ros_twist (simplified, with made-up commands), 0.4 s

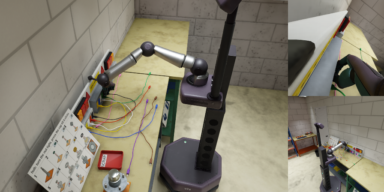R 682 92 923, 12 -1 -99, -2 -100 1, 6, tips 14 36 123, 23 56 125, 7 59 124, -10 43 57, -22 42 51. Base. Camera 63 1468 2070, 19 -76 -62, -97 -24 0

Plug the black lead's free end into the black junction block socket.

twist: {linear: {x: 0.018, y: 0.000, z: 0.004}, angular: {x: 0.00, y: 0.00, z: 0.00}}
gripper: {position: 0.000}
thumb: {thumb_x: -0.006, thumb_y: -0.001, thumb_z: -0.001}
index: {index_x: 0.002, index_y: 0.006, index_z: 0.003}
middle: {middle_x: 0.001, middle_y: -0.003, middle_z: -0.003}
ring: {ring_x: 0.000, ring_y: 0.000, ring_z: 0.000}
little: {little_x: 0.000, little_y: 0.000, little_z: 0.000}
cmd_vel: {linear: {x: -0.001, y: -0.001}, angular: {z: 0.000}}
